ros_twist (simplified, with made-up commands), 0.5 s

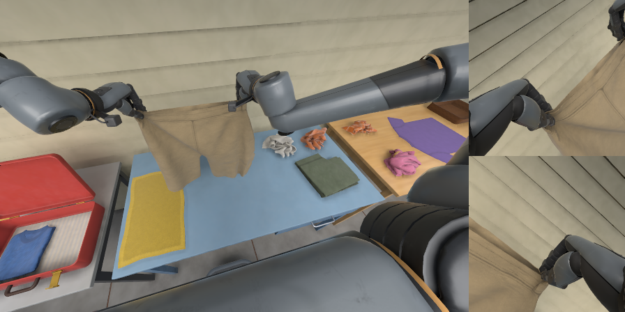R 590 -161 1392, 49 0 -87, 87 0 49, 0, tips 14 41 123, 24 48 124, 6 53 125, -13 48 121. L 585 160 1395, 40 -15 -91, -85 31 -42, 0, tips 17 -36 125, 24 -51 125, 6 -51 126, -13 -48 120. Base. Head -14 52. Camera 124 -19 1685, 60 -15 -78, -25 -97 0

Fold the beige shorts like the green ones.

right_twist: {linear: {x: 0.000, y: 0.000, z: 0.000}, angular: {x: 0.00, y: 0.00, z: 0.00}}
right_gripper: {position: 0.000}
right_thumb: {thumb_x: 0.000, thumb_y: 0.000, thumb_z: 0.000}
right_index: {index_x: 0.000, index_y: 0.000, index_z: 0.000}
right_middle: {middle_x: 0.000, middle_y: 0.000, middle_z: 0.000}
right_ring: {ring_x: 0.000, ring_y: 0.000, ring_z: 0.000}
left_twist: {linear: {x: 0.000, y: 0.000, z: 0.000}, angular: {x: 0.00, y: 0.00, z: 0.00}}
left_gripper: {position: 0.000}
left_thumb: {thumb_x: 0.000, thumb_y: 0.000, thumb_z: 0.000}
left_index: {index_x: 0.000, index_y: 0.000, index_z: 0.000}
left_middle: {middle_x: 0.000, middle_y: 0.000, middle_z: 0.000}
left_ring: {ring_x: 0.000, ring_y: 0.000, ring_z: 0.000}
cmd_vel: {linear: {x: 0.000, y: 0.000}, angular: {z: 0.000}}
head: {pan: 0.00, tilt: 0.00}
